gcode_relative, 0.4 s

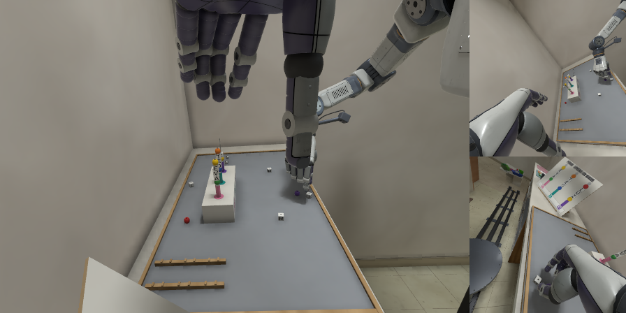R 311 -245 58, -8 4 -100, 44 90 0, 13, tips 15 27 124, 16 67 126, 6 43 74, -10 40 66, -21 39 59. L 479 151 363, 11 -23 -97, -40 88 -26, 96, tips 15 12 123, 21 -106 124, 4 -106 125, -13 -107 122, -28 -104 102. Base. Camera 493 349 408, 3 -92 -39, -100 -1 -7

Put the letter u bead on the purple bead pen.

T1 G91 G1 X-2.7 Y0.5 Z-25.7 A0.2 B-0.1 C-2.9 S6.0
T1 M100 (thumb) -0.1 5.6 -0.1
T1 M100 (index) 0.1 -5.3 0.0
